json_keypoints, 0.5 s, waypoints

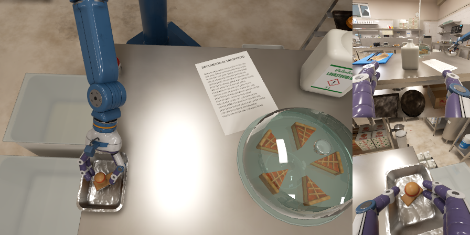R 613 -767 69, 39 -58 -71, -83 -56 0, 47, tips 0 -33 146, 12 31 146, -12 31 147. L 588 317 208, 62 -78 -5, -78 -62 -6, 126, tips 0 75 145, 12 -74 147, -12 -74 147. Camera 860 -714 776, -31 28 -91, 68 74 0
{"right": {"points": [566.7, -696.4, 154.7, 641.1, -747.9, 69.0, 585.3, -785.1, 69.2], "thumb": [0.0, -32.9, 145.8], "index": [11.5, 31.2, 146.5], "middle": [-11.5, 31.5, 147.1]}, "left": {"points": [513.8, 411.4, 214.2, 530.8, 272.3, 203.2, 645.4, 362.4, 212.3], "thumb": [0.0, 75.1, 145.5], "index": [11.5, -74.0, 146.6], "middle": [-11.5, -74.0, 146.6]}}

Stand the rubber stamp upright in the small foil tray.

{"right": {"points": [562.7, -691.0, 178.3, 638.0, -742.1, 92.9, 580.8, -780.4, 93.1], "thumb": [0.0, -34.7, 145.6], "index": [11.5, 31.9, 146.4], "middle": [-11.5, 32.1, 147.0]}, "left": {"points": [513.6, 411.3, 213.9, 530.8, 272.3, 203.0, 645.4, 362.6, 212.1]}}
